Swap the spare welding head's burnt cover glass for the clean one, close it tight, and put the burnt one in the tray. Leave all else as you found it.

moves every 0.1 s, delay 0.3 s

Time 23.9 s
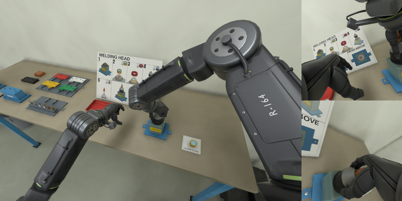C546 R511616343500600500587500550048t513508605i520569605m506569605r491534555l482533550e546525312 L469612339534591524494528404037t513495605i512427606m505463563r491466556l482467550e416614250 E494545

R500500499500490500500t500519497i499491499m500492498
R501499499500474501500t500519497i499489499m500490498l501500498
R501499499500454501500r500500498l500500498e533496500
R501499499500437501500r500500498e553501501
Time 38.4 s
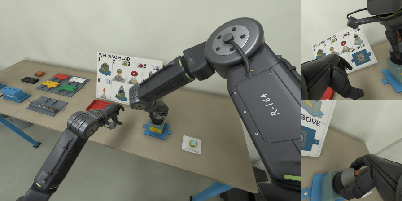C546 R512616344500600500585500553049t513506604i520567605m505568606r492534555l482533550e546524311 L469612339534591524494528404037t513495605i512427606m505463563r491466556l482467550e416614250 E494545

R501500499500450500500i499492499r500500498l501500498e540501502
R502499499500435501500t500519497i499489498m500489497r500500498l501501498e556503501
R501499499500428501500m500489498r500500498e573515500
R501499498500426501500m500490498r500500498l500500498e584528496
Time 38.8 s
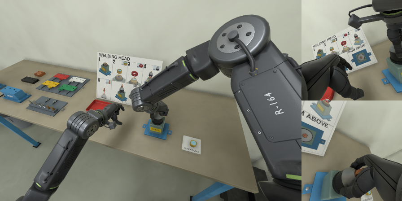C546 R512616343500600500573500568045t514510605i520567605m505568605r492534553l482533548e548523311 L469612339534591524494528404037t513495605i512427606m505463563r491466556l482467550e416614250 E494545

R501499498500426501500e590540490
R502499498501426501500t499519497i500490499r500500498l500500498e581538484
R503499498501428501500e562528482
R502499498501436501500e537513486
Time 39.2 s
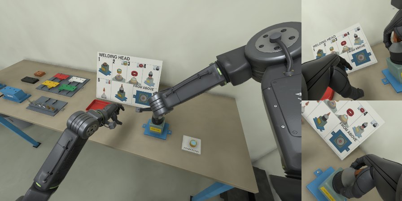C546 R511615343501600498503501600045t514509604i520567605m505567605r492534551l482533546e568526311 L469612339534591524494528404037t513495605i512427606m505463563r491466556l482467550e416614250 E494545

R502500498500446502500r500501498l500501498
R502500499500455502500e500488497
R502499500500459502500e503503499
R502499500501459501500
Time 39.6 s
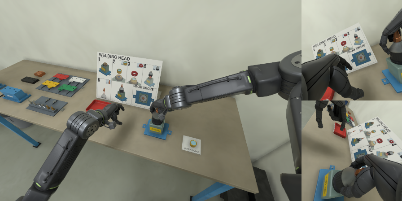C546 R511616343502600499432502573045t513511604i521568605m505568605r492534550l482534545e590535307 L469612339534591524494528404037t513495605i512427606m505463563r491466556l482467550e416614250 E494545

R502499500500457501500t500517498m500488498r499501499l500501500
R502499500500452501500
R502500499499444501500
R502500499499435501500e473537515
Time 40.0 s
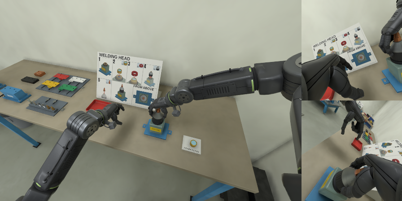C546 R512615343502600500406501533045t513511604i521568605m505569605r492535548l482535543e592535306 L469612339534591524495528404037t513495605i512427606m505463563r491466556l482467550e416614251 E494545

R501500499499429501500
R501499499498431501500e450515519
R501499499498451501500
R501499499499473501500
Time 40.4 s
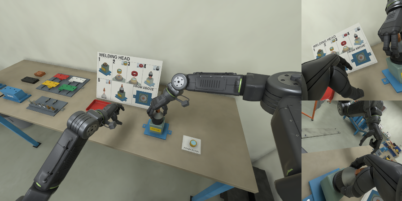C546 R512615343502600501404502471045t513511605i521568605m506569605r491536547l482535543e591550308 L469612339534591524495528404037t513495605i512427606m505463563r491466556l482467550e416614251 E494545

hold
hold
hold
Rt501516497i498489498
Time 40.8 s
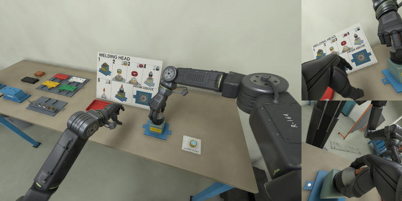C546 R512616343500600500432500427045t513511605i521568605m506569605r491536547l482535543e578554313 L469612339534591524495528404037t513495605i512427606m505463563r491466556l482467550e416614250 E494545

R501499499500502500500t501508499i499495499m500494499
R501499499500504500500t500500501i500501500m500501500
R501499500500506500500t500499500
R501499500499507500500t500499500i500502500m500502500
R501500499500508500500t500498500i500502500m500502500e503497500
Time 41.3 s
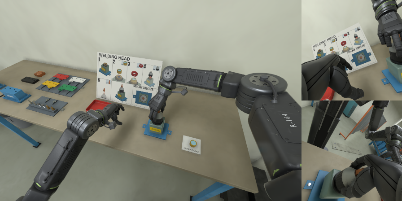C546 R512616343500600500432500426046t512510604i520568605m506569606r491536547l482535543e577554313 L469612339534591524494528404037t513495605i512427606m505463563r491466556l482467550e416614250 E494545

R500500499500513500500t500497500i500503500m500503500
R500500499500528499500t500496500i500505500m500504500r500499503l500500502
R501499499500545500500t501497500i499503500m500503500l501498504e532490488
R501499499500558500500m500501500r501498504l500499503
